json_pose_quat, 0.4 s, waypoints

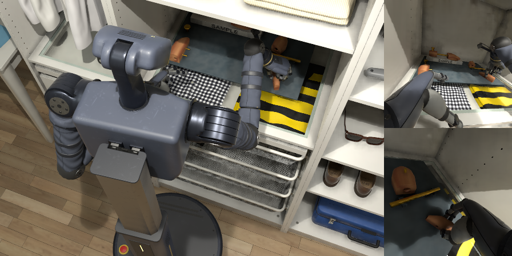R 545 -347 991, 0 0 -100, 32 -95 0, 22, tips 16 28 125, 24 65 125, 6 65 126, -10 40 62, -21 39 56. L 381 -10 1033, 17 -77 -62, -98 -8 -17, 96, tips 15 12 123, 24 -105 124, 6 -106 125, -10 -40 66, -22 -39 60. Base. Camera -547 -356 2424, 48 16 -86, 26 -97 -4
{"right": {"position": [0.545, -0.347, 0.991], "rotation": [0.001, -0.987, -0.162, -0.001], "gripper": 0.022, "thumb": [0.016, 0.028, 0.125], "index": [0.024, 0.065, 0.125], "middle": [0.006, 0.065, 0.126], "ring": [-0.010, 0.040, 0.062], "little": [-0.021, 0.039, 0.056]}, "left": {"position": [0.381, -0.010, 1.033], "rotation": [0.235, 0.638, -0.635, 0.367], "gripper": 0.096, "thumb": [0.015, 0.012, 0.123], "index": [0.024, -0.105, 0.124], "middle": [0.006, -0.106, 0.125], "ring": [-0.010, -0.040, 0.066], "little": [-0.022, -0.039, 0.060]}, "base": [0.000, 0.000, 0.000]}

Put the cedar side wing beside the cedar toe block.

{"right": {"position": [0.553, -0.288, 1.010], "rotation": [0.001, -0.980, -0.201, -0.001], "gripper": 0.007, "thumb": [0.016, 0.041, 0.120], "index": [0.022, 0.060, 0.123], "middle": [0.006, 0.057, 0.123], "ring": [-0.010, 0.041, 0.058], "little": [-0.021, 0.040, 0.053]}, "left": {"position": [0.381, -0.010, 1.032], "ring": [-0.010, -0.040, 0.067], "little": [-0.021, -0.040, 0.059]}}
